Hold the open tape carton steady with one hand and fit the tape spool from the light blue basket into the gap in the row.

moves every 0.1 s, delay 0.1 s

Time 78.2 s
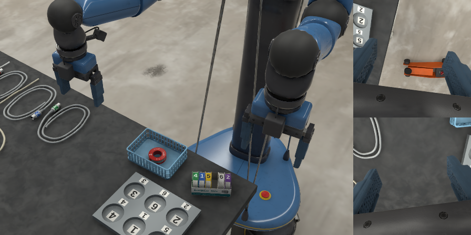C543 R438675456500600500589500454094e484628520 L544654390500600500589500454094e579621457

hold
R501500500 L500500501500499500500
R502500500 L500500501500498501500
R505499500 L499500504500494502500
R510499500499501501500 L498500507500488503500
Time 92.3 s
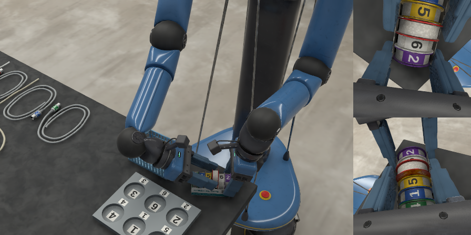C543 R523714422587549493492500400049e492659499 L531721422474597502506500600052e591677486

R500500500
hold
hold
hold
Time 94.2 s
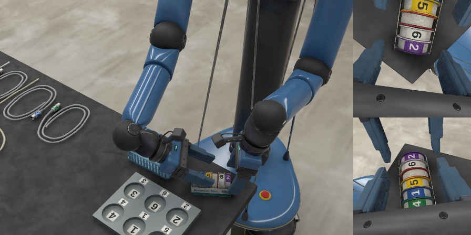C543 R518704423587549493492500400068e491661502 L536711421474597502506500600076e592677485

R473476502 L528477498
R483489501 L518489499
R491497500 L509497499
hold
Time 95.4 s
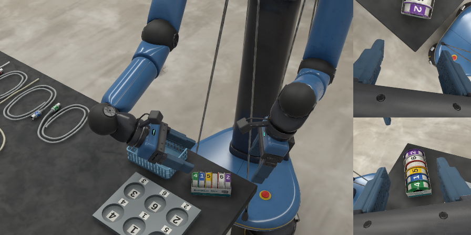C543 R508695423587549493493500400068e487659501 L546702421474597502506499600076e594677485

hold
hold
hold
hold
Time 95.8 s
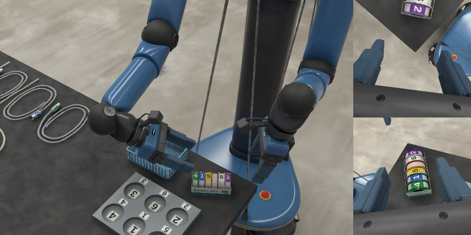C543 R508695423587549493492500400068e487659501 L546702421474597502506499600076e594677485

done
